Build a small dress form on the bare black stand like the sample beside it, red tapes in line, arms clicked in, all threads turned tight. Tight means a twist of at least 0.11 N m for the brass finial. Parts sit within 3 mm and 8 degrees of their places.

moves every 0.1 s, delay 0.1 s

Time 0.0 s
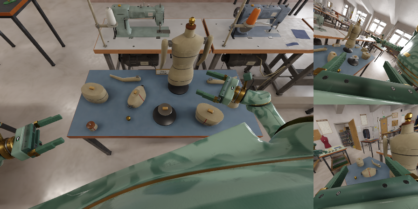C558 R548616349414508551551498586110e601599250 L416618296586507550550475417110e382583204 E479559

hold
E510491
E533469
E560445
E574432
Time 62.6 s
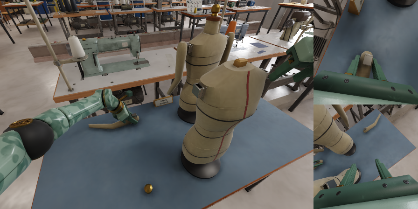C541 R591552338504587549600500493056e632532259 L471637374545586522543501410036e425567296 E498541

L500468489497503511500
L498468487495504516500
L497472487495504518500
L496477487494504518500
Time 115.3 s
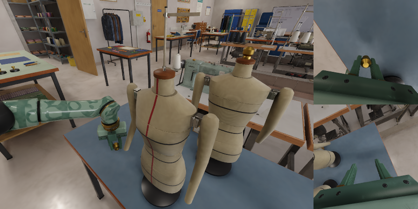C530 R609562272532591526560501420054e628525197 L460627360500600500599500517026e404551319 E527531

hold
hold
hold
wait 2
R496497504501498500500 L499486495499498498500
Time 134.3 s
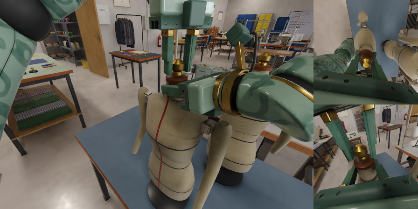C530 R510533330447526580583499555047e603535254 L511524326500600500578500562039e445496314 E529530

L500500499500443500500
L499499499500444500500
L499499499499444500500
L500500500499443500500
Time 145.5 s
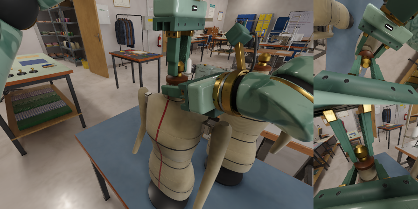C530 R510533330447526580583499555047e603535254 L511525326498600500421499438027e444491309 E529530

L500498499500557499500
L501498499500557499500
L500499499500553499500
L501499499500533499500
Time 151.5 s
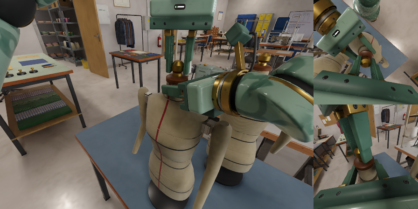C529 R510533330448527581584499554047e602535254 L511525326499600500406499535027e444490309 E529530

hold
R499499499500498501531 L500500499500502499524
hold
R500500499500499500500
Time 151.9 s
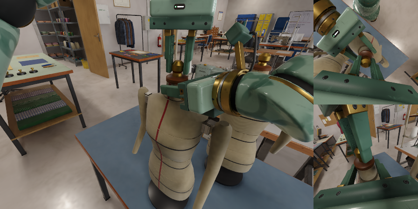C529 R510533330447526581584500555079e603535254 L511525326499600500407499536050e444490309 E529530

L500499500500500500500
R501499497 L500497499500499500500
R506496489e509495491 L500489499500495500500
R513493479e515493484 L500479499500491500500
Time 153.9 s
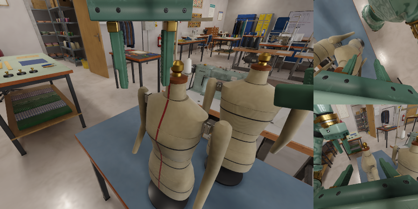C530 R538514287447526580583499555078e626527211 L495522300500600500401500485050e428491307 E529530

hold
hold
hold
hold
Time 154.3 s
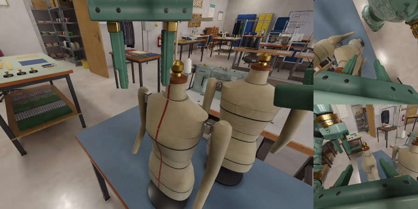C529 R539514287447526580583499555078e626527211 L495522300500600500401500485050e428491307 E529530

hold
hold
hold
hold
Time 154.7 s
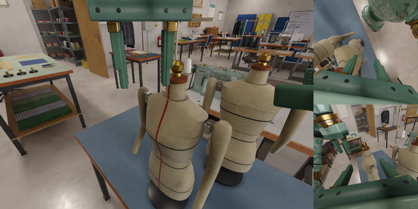C529 R539514287447526580583499555078e626527211 L495522300499600500401500485050e428491307 E529530

done
